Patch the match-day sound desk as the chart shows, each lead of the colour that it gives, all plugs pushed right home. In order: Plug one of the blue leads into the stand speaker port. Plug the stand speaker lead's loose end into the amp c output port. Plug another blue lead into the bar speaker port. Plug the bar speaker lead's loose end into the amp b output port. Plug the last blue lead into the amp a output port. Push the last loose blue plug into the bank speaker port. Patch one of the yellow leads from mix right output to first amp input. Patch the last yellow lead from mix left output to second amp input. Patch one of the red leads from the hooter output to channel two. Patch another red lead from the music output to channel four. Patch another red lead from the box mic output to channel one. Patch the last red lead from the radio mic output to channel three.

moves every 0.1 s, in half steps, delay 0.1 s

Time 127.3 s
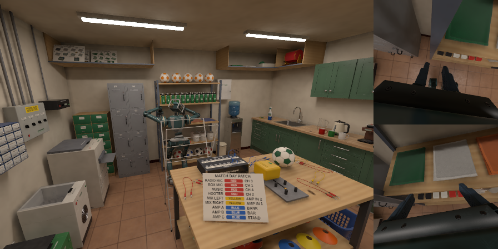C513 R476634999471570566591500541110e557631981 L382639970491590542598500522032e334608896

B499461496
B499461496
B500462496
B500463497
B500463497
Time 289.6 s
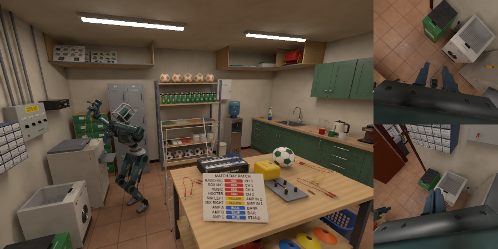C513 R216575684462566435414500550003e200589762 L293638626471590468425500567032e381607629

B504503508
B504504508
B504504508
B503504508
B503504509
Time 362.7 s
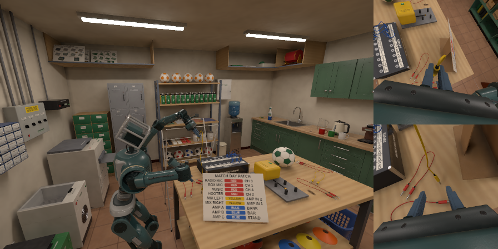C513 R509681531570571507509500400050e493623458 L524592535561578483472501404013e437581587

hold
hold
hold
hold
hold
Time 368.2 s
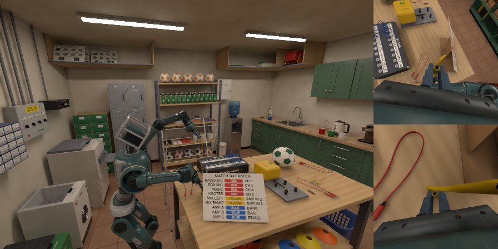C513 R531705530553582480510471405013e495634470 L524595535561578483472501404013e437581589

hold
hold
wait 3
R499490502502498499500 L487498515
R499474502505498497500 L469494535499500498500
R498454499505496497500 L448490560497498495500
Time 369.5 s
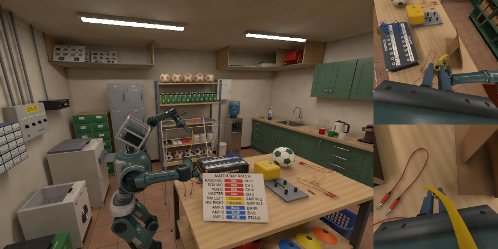C513 R530685529558581493516480404012e494623459 L502590562567572483475500403013e414580619

R489426489510492494500 L430498595498496493500
R486420484510492494500 L432512593498496493500
R483410479510492494500 L439528593498496491500
R480402476512490495500 L444540590498496491500
R475398472512490493500e468462437 L453552578498496491500
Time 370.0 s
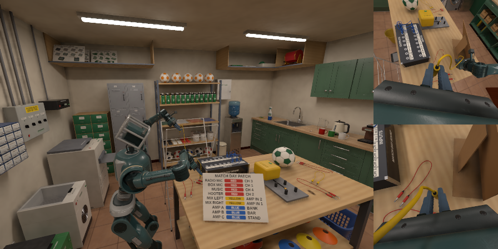C513 R526661524562578506524488404012e488614445 L484595588574566484479500402013e394596640

R472394467512490493500e464464436 L465560565498496491500
R469392462512488495500e462472435 L478566548498496491500
R467396462512490495500e461478439 L492566529496496491500
R466396457512490495500 L504564509496494491500
R464396457510490494500 L510558493498496491500
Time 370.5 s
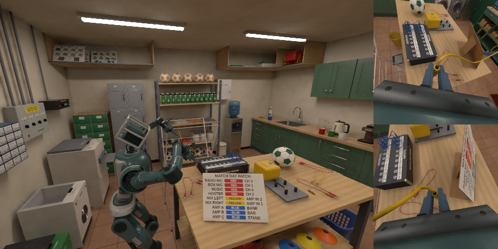C513 R517631513565573522533498406012e478607427 L479612599580558486483499401013e383615649

R463400454 L516548473499498496500
R463406454 L519540462
R470428465500500500500 L517528463
R481454478 L511514474
R493478490 L506506487
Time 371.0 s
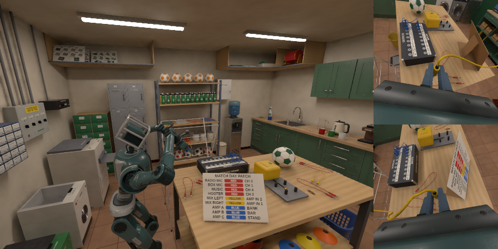C513 R508609503566571525536500407012e470602421 L483622591582556486484499401013e387613649

R499494498 L501502496
hold
hold
B500499499
B500496492
B501489479
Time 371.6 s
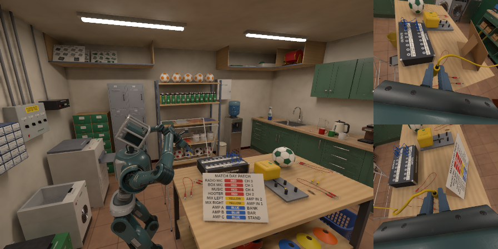C513 R508608501566571524535500406012e469602420 L484622589581556485483499402013e389613648

B502481466
B502474455
B502470448
B503469445
B503471447
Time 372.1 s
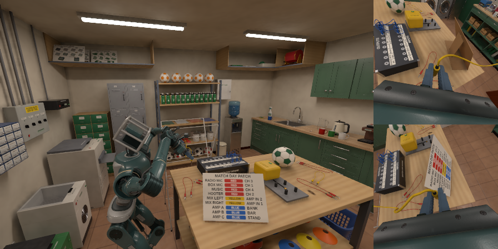C513 R508609468569571512518500402012e456602394 L500622558578556472466499406013e416613633

B502474454
B501480464
B501487476
hold
R500500504
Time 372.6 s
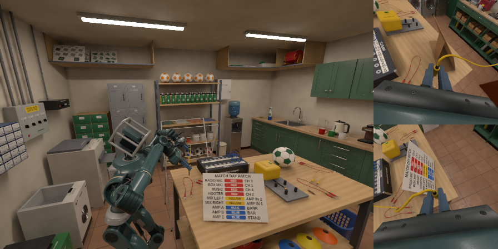C513 R504609444570571504506500400012e444602378 L507622536574556463455500411013e432613620

B502502501
B503503499
B504503498
B505503499
B507504499
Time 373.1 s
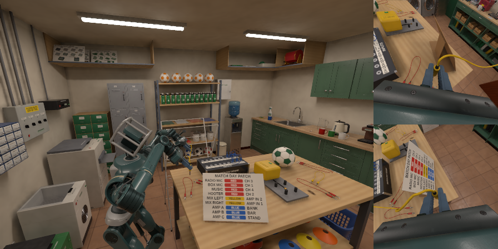C513 R506609446570571504506500400012e446602380 L509622538574556463455499411013e434613622

B507505498
B507506498
B508506498
B508506498
B508506498
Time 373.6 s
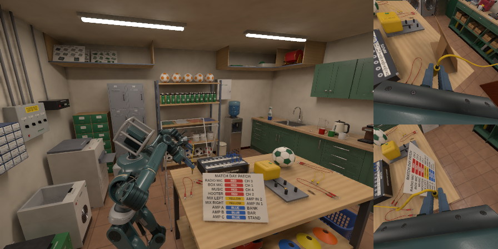C513 R510609449570571504505500400012e449602382 L513622540573556462454499411013e439613625

B508506499
B508505499
B507505498
B506505498
B505504499
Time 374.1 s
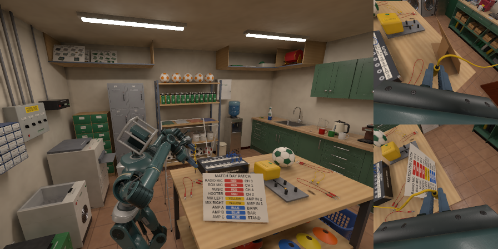C513 R514609451570571503505500400012e452602385 L518622542573556462454499411013e444613627

B505503499
B504503499
hold
hold
B500500500
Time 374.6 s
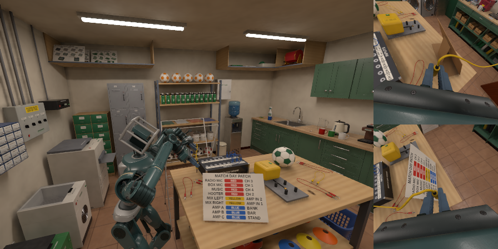C513 R515609452570571503504500400012e454602386 L519622543573556461454499411013e446613628

B501501500
hold
B502501500
B503501499
B503502499
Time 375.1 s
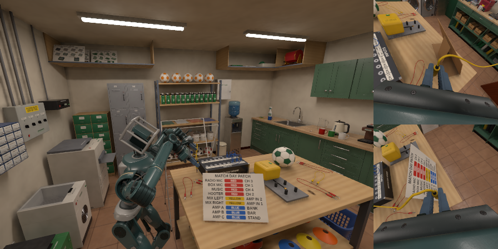C513 R516609452570571503504500400012e455602386 L520622543573556461454499411013e447613629

B503503499
B503503500
B503503500
B504503499
B504503499
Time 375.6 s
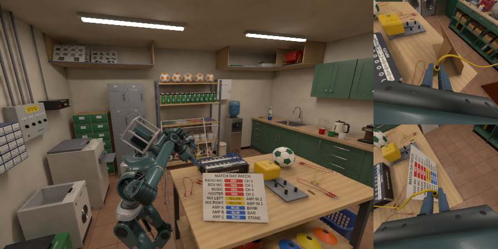C513 R518609453570571503504500400012e456602388 L522622544573556461453499412013e449613630

B504503499
B504503499
B504503499
B504503499
B504502499
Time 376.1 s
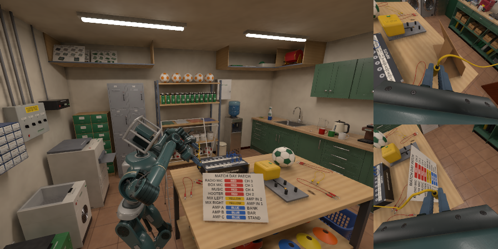C513 R520609454570571502504500400012e458602389 L525622546573556461453499412013e452613631

B504502499
B503502499
B503503500
hold
B502502500
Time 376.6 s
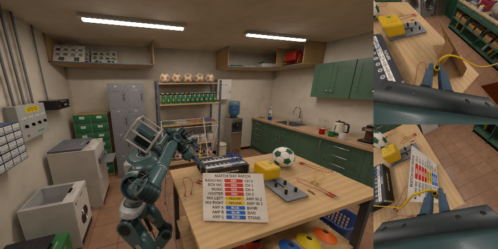C513 R522609455570571502504500400012e460602390 L527622546573556461453499412013e454613633

hold
B501501499
hold
hold
hold
E508498
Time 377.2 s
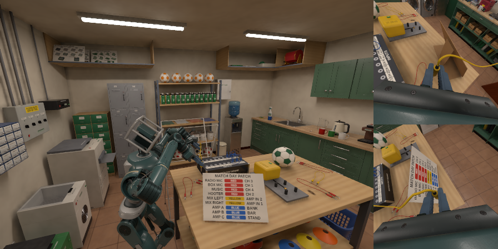C513 R522609455570571502503500400012e460602390 L527622546573556461453499412013e455613633

E529492
E560483
E593473
E620465
E637460
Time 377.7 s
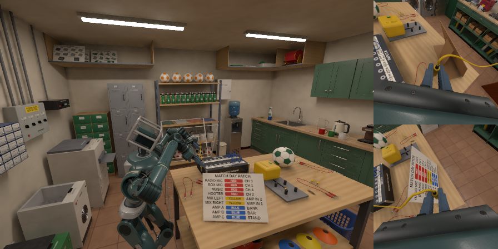C513 R522609455570571502503500400012e460602390 L527622546573556461453499412013e455613633

E641459
E632462
E612468
E581476
E546486
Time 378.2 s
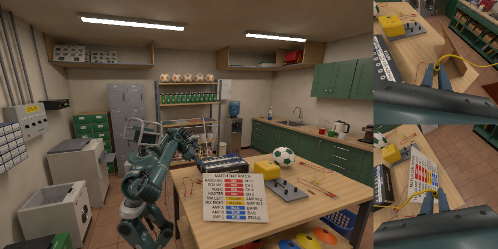C513 R522609455570571502503500400012e460602390 L527622546573556461453499412013e455613633

hold
hold
hold
hold
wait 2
R507498508500498500500 L518500503500498500500
